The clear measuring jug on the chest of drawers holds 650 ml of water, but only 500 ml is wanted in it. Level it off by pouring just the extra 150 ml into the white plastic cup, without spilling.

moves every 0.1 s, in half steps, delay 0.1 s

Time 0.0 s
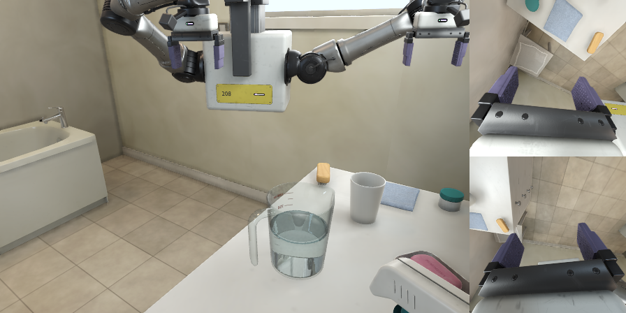C524 R475534452500600500403500526094e418503509 L612538452500600500403500526094e644512525

hold
B500500496
B500500486
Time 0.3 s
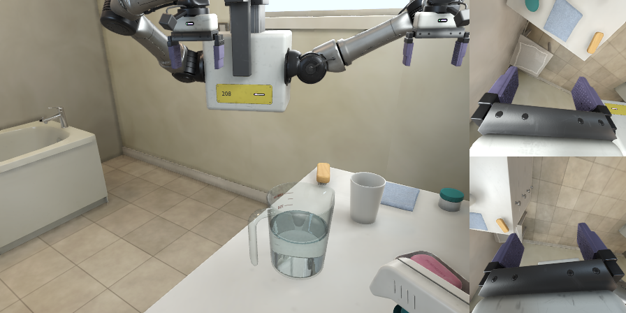C524 R475534452500600500403500526094e418503509 L612538452500600500403500526094e644512525

B500500473
B500500459
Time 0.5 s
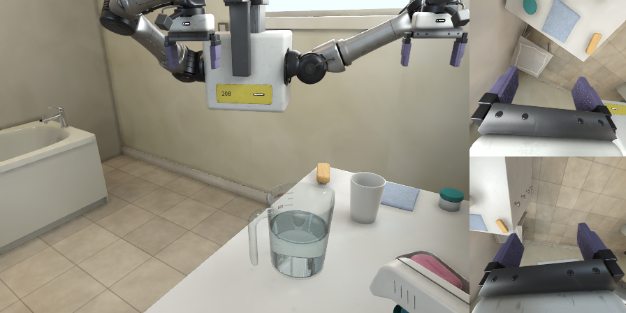C524 R472534453500600500404500528094e417503510 L608538449500600500404500528094e643512522

B500500447
B500500438
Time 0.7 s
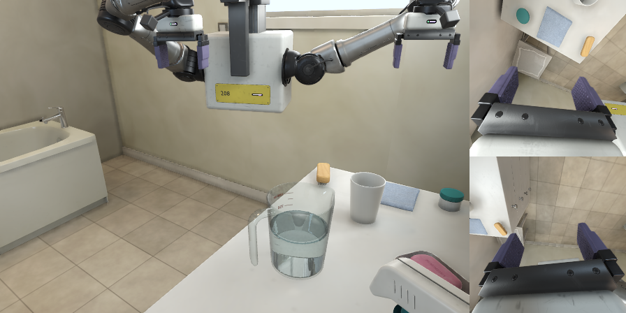C524 R463534455500600500406500535094e414503515 L600538443500600500406500535094e639512515

B500500431
B500500425
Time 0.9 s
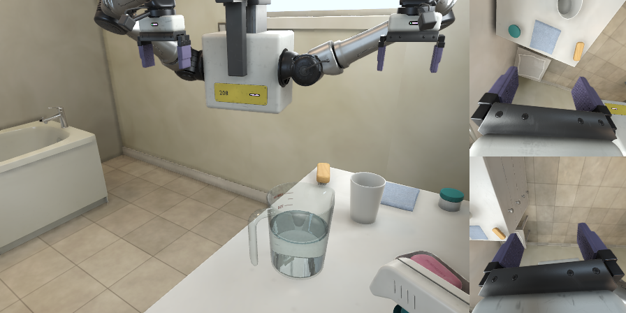C524 R452534460500600500410500544094e408503524 L587538435500600500410500543094e633511504

B500500423
B500500424
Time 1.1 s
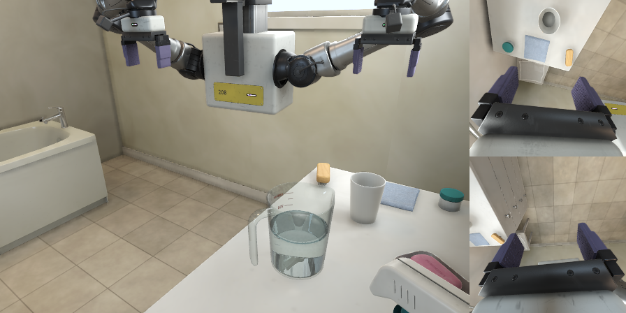C524 R439534468500600500416500554094e403504536 L570538427500600500415500553094e625511490

B500500428
B500500434
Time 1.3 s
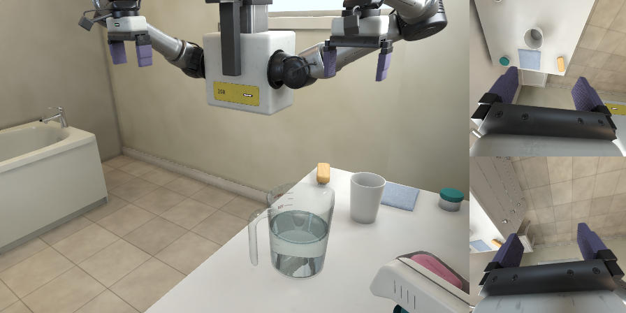C524 R427534476500600500422500563094e399504548 L553538421500600500422500563094e614511478

B500500442
B500500452
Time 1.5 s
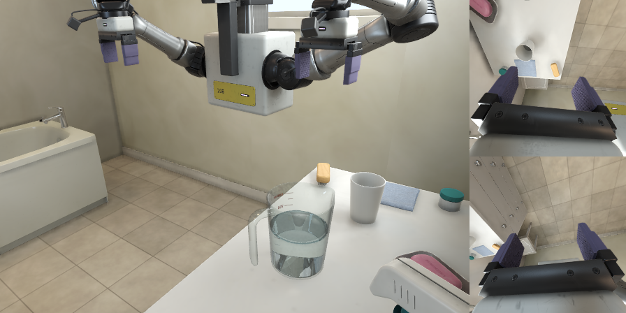C524 R418534484500600500428500570094e397504559 L538538418500600500428500570094e604511468

B500500464
B500500478
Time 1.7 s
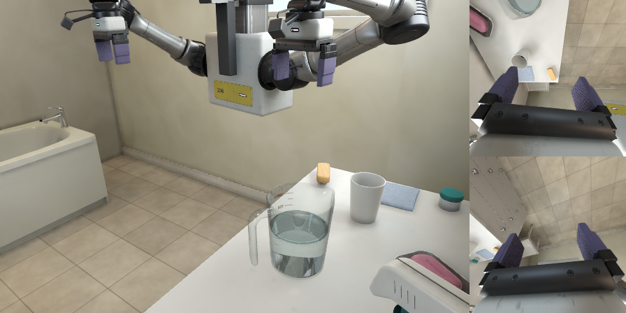C524 R412534491500600500433500574094e396504568 L527538417500600500433500574094e595511461

hold
hold
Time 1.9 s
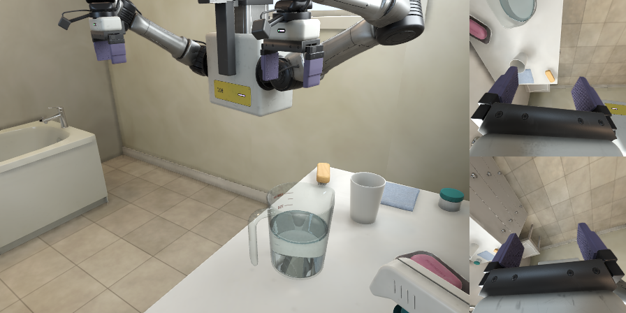C524 R410534493500600500435500576094e396504572 L523538416500600500435500576094e591511458

B500500500
L497502496
